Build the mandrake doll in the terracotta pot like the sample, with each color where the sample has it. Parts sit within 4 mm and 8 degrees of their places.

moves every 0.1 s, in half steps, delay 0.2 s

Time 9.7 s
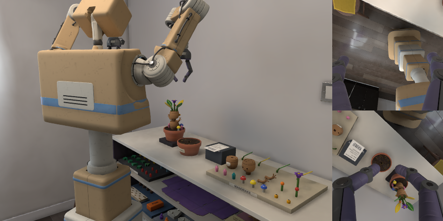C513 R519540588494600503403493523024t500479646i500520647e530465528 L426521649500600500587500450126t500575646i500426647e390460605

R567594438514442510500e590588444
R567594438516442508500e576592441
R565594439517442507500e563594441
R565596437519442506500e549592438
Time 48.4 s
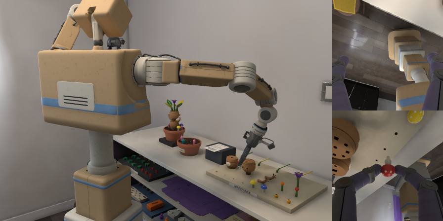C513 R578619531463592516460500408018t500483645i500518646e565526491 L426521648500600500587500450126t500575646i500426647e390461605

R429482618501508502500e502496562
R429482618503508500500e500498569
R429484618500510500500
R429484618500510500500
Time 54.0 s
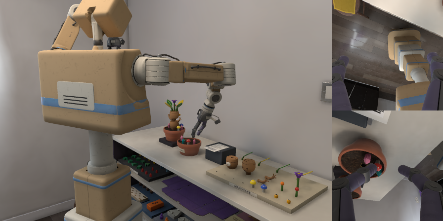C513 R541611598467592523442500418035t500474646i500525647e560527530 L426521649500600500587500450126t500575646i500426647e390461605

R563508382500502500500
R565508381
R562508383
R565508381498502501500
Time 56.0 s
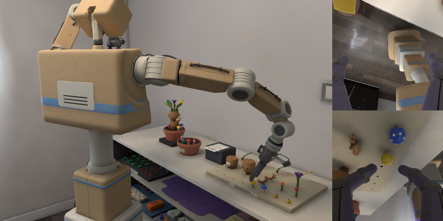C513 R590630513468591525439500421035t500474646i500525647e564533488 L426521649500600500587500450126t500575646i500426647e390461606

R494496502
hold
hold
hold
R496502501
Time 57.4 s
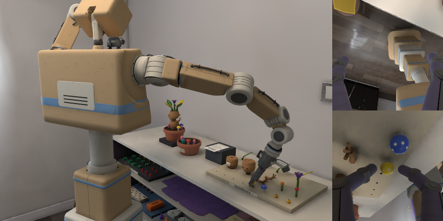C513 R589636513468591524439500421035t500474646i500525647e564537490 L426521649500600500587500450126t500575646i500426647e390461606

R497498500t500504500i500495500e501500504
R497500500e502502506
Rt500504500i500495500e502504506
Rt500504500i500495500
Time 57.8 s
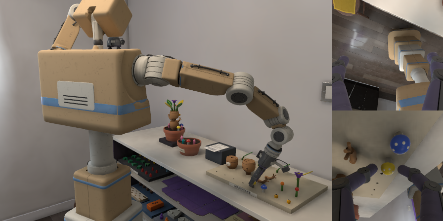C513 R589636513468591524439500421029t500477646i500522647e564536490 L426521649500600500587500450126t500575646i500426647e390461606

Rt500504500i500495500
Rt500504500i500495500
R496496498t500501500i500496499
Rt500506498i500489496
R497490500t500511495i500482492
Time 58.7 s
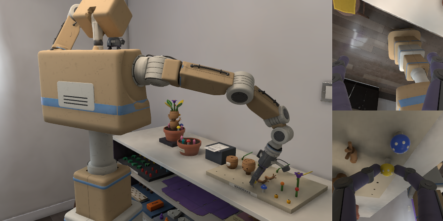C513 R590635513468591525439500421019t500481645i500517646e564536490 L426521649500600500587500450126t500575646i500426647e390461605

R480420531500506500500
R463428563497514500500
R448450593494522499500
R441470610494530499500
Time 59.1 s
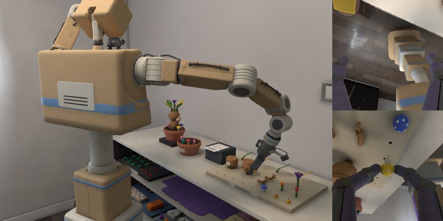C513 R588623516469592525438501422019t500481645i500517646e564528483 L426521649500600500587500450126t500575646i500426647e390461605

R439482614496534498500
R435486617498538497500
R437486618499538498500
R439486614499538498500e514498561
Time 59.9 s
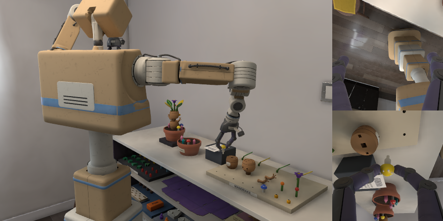C513 R564614566487594531407500462019t500481645i500517646e566526497 L426521649500600500587500451126t500575646i500426647e390461605

R435486617502538499500
R439488614503540500500
R437486615504540499500e465502620
R439486614506538498500e452498622
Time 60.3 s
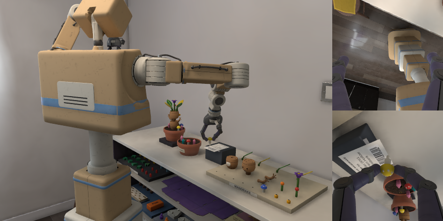C513 R553612587496594534401501485019t500481645i500517646e565527513 L426521649500600500587500450126t500575646i500426647e390461605

R439486614506538498500
R439488614507536500500
R439490612507534500500
R444498601507526500500
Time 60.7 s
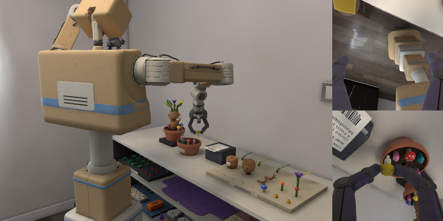C513 R541610612506593536401501514019t500481645i500517646e555528539 L426521649500600500587500450126t500575646i500426647e390461605

R452510588504516499500
R468530559503508500500
R485544530
R496542508
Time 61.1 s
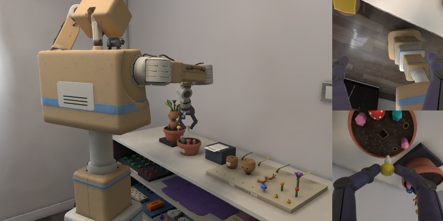C513 R529610634513592538405500532019t500481645i500517646e537530559 L426521649500600500587500450126t500575646i500426647e390461605

R500530500502500499500
R502514496
hold
hold
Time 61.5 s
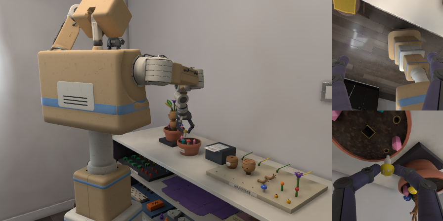C513 R527618639513591538406499534019t500481645i500517646e530535562 L426521649500600500587500450126t500575646i500426647e390461605

hold
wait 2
R501498494
hold
hold
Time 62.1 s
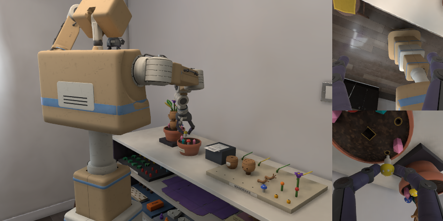C513 R527619639513591538406500533019t500481645i500517646e530536562 L426521649500600500587500450126t500575646i500426647e390461605

R499496496
hold
hold
R498500497500500497500
R498506497500500493500
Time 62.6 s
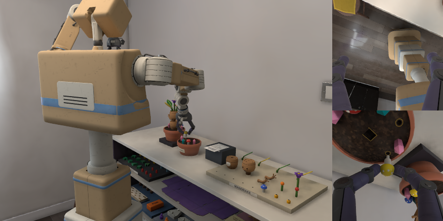C513 R528619638513591538406500533019t500481645i500517646e531536562 L426521649500600500587500450126t500575646i500426647e390461605

R497506495500500493500
R498504497
hold
R500502497
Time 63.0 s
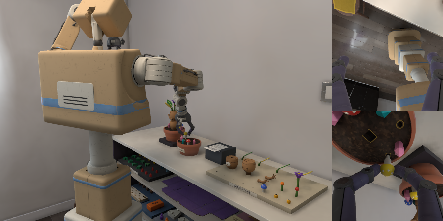C513 R527621638517591538406503533019t500481645i500517646e530537562 L426521649500600500587500450126t500575646i500426647e390461605

hold
R499502496
R498504497
R499506496
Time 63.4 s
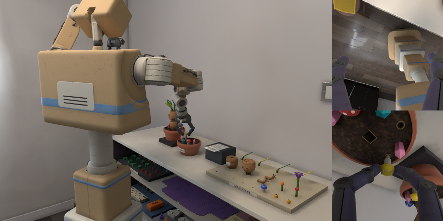C513 R528622639517591538406503534019t500481645i500517646e529537562 L426521649500600500587500450126t500575646i500426647e390461605

R499506496
R499508496
hold
hold
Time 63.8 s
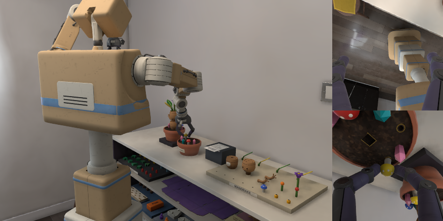C513 R528624638517591538406503534019t500481645i500517646e528538562 L426521649500600500587500450126t500575646i500426647e390461605

hold
Rt500508497i500489497
Rt500501500i500498500
Rt500498500i500501500
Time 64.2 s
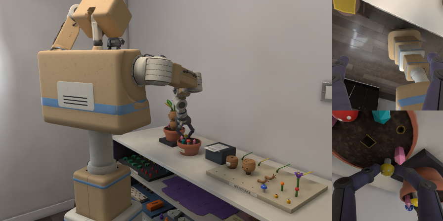C513 R528624638517591538406503533019t500481645i500517646e528539562 L426521649500600500587500450126t500575646i500426647e390461605

Rt500496500i500503499
Rt500494500i500507500
R499492498t500494500i500507500
R499478498t500497500
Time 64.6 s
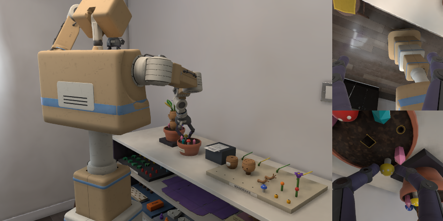C513 R528624638517591538406503534025t500478646i500519646e528539562 L426521649500600500587500450126t500575646i500426647e390461605

R499460496
R504444488
R510438476500498500500
R527450444496490498500e556462468
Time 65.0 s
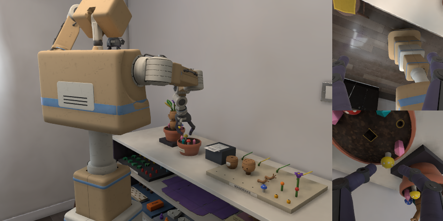C513 R528619638517591538406503533035t500474646i500525646e530536562 L426521649500600500587500450126t500575646i500426647e390461605

R544470413490480497500
R556488392487466495500
R558500385483454493500
R561506381483448493500
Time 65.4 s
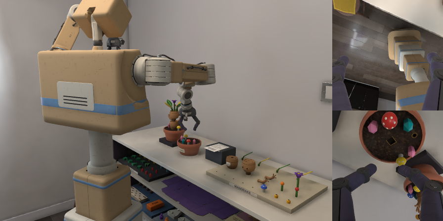C513 R536610623514592536402507520035t500474646i500526646e546528550 L426521649500600500587500450126t500575646i500426647e390461605

R559506382481446494500
R559506382481444494500
R557508384482444495500
R559506382485444496500e533484411
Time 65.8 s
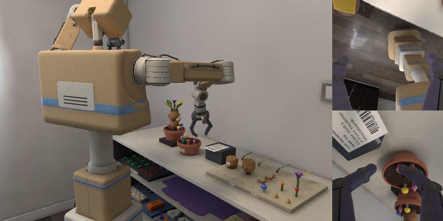C513 R547612601507595530402512485035t500474646i500526646e557526535 L426521649500600500587500451126t500575646i500426647e390461605

R557506384486444498500
R558504385487442499500
R557504386487442499500
R557504386490442500500
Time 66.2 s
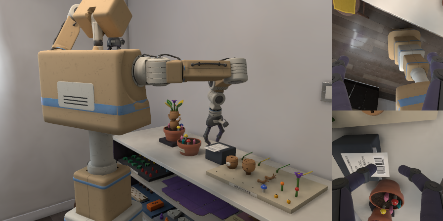C513 R561614574498598520419511442035t500474646i500526646e565523510 L426521648500600500587500450126t500575646i500426647e390461605

R557506384491442501500
R557506386492442503500
R557506386492442503500
R558504385493442505500
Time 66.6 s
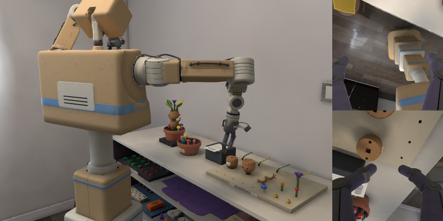C513 R572616552491599513445506416035t500474646i500526646e566522498 L426521648500600500587500450126t500575646i500426647e390461605

R558504385493442505500
R558504385496442505500e500496493
R558506385497444507500e500500507
R553512391499456506500e502512513
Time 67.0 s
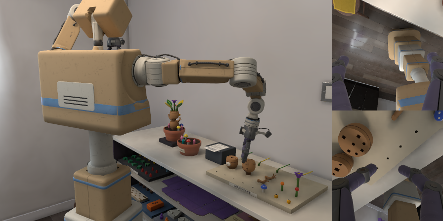C513 R584617528484599504483501401035t500474646i500526646e565523489 L426521649500600500587500450126t500575646i500426647e390461605

R547522403498470504500
R533536433498482501500
R518546460
R505540482
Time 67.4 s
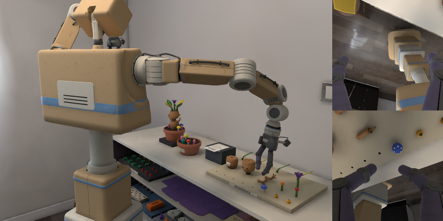C513 R596621507479598498511501401035t500474646i500526646e565524490 L426521648500600500587500451126t500575646i500426647e390460606

R500528493
R497512500
hold
hold
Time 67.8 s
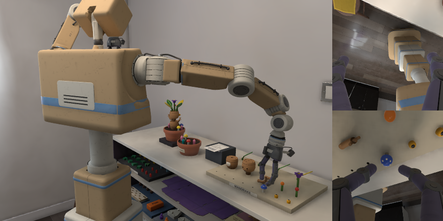C513 R597630503479598497513500401035t500474646i500526646e565530495 L426521649500600500587500450126t500575646i500426647e389460606

hold
hold
hold
R496496501
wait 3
R496502501
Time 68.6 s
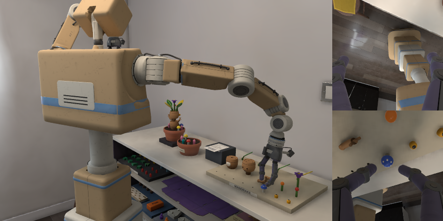C513 R597630504479598498513500401035t500474646i500526646e565530494 L426521649500600500587500450126t500575646i500426647e390460606

R494508499
R494516499
R496522501
R496518501
R496510501
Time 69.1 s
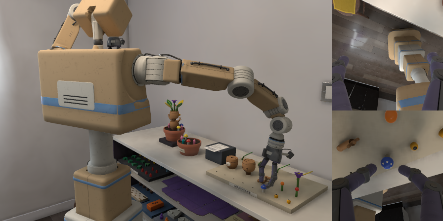C513 R597632503479598497513500401035t500474646i500526646e565532495 L426521649500600500587500450126t500575646i500426647e390460606

hold
hold
R496496498
hold
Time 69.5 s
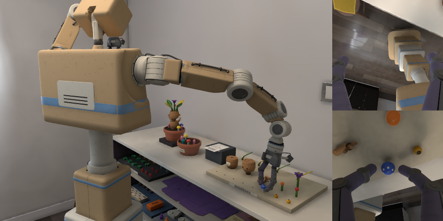C513 R597636504479598498513500401035t500474646i500526646e565534497 L426521649500600500587500450126t500575646i500426647e390460606

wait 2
R496498498t500504500i500495500
R496500498
Rt500504500
Rt500504500i500495500
Rt500504500i500495500
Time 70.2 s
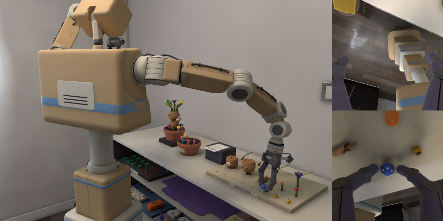C513 R597636504479598498513500401027t500478646i500521646e565535497 L426521649500600500587500450126t500575646i500426647e390460606

Rt500504500
Rt500501500i500499500
Rt500505498i500492497
R497490500t500509496i500484494
R497482500t500512495i500481492
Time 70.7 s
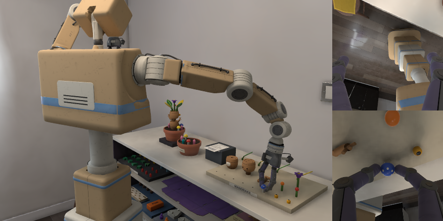C513 R597636504479598498513500401022t500480646i500519647e565535497 L426521649500600500587500450126t500575646i500426647e390460606

R494470499
R492458503t500512496i500482493
R484444519500502500500
R468440542500506500500
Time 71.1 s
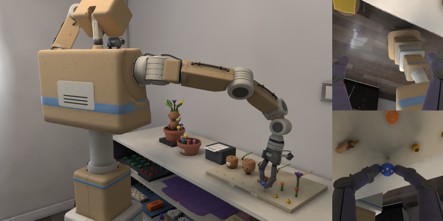C513 R597632504480598498513500401019t500482645i500517646e565532495 L426521649500600500587500450126t500575646i500426647e390460606

R449450573499514498500
R435466595499524498500
R429476607499532498500
R425480609499536498500
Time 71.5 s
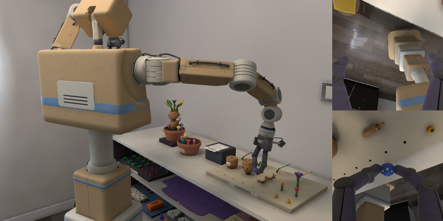C513 R590622515481598499506500400019t500482645i500517646e565525489 L426521648500600500587500450126t500575646i500426647e390460606

R425482609499538498500
R426484611502540499500
R425484612502540499500
R425482609502540499500
